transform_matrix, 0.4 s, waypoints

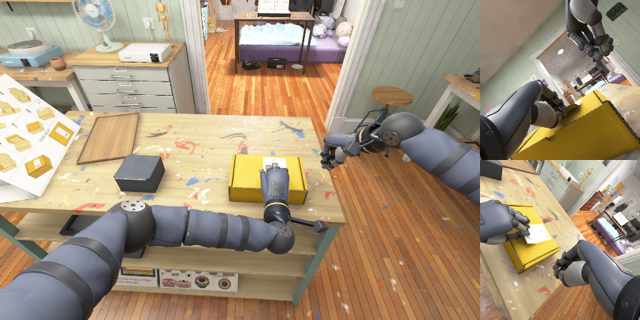R 602 -264 146, 6 4 -100, 90 44 7, 0, tips 14 43 123, 21 52 126, 4 51 125, -13 51 122, -28 53 109. L 615 -125 93, 82 -6 -57, -57 4 -82, 0, tips 15 -41 123, 20 -52 125, 3 -53 125, -12 -50 121, -27 -51 109. Base. Head -1 42. Camera 134 -2 592, 74 -1 -67, -2 -100 0
right matrix: -0.437 0.897 0.062 0.602 0.900 0.435 0.038 -0.264 0.007 0.072 -0.997 0.146; gripper: 0.000; thumb: 0.014 0.043 0.123; index: 0.021 0.052 0.126; middle: 0.004 0.051 0.125; ring: -0.013 0.051 0.122; little: -0.028 0.053 0.109
left matrix: -0.073 -0.568 0.820 0.615 -0.997 0.044 -0.058 -0.125 -0.003 -0.822 -0.569 0.093; gripper: 0.000; thumb: 0.015 -0.041 0.123; index: 0.020 -0.052 0.125; middle: 0.003 -0.053 0.125; ring: -0.012 -0.050 0.121; little: -0.027 -0.051 0.109
base: 0.000 0.000 0.000
head: -0.019 0.731

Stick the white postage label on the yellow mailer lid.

right matrix: -0.394 0.918 0.051 0.643 0.918 0.390 0.071 -0.209 0.045 0.074 -0.996 0.154; thumb: 0.015 0.046 0.122; index: 0.021 0.049 0.125; middle: 0.005 0.051 0.125; ring: -0.013 0.052 0.122
left matrix: -0.073 -0.569 0.819 0.614 -0.997 0.043 -0.059 -0.125 -0.002 -0.821 -0.571 0.093; thumb: 0.018 -0.056 0.117; index: 0.020 -0.039 0.119; middle: 0.004 -0.048 0.122; ring: -0.012 -0.047 0.120; little: -0.027 -0.050 0.109
